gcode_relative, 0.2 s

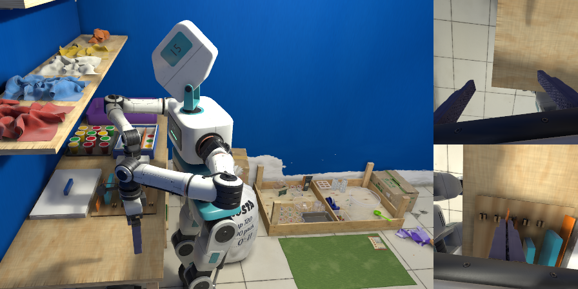R 325 16 97, 0 1 -100, 96 -27 0, 2. L 380 350 162, 0 0 -100, 0 -100 0, 128. Base. Camera 462 1201 956, -35 -81 -47, -93 37 5

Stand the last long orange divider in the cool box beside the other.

T1 G91 G1 X6.5 Y-31.2 Z20.7 A0.0 B0.0 C0.0 S0.0
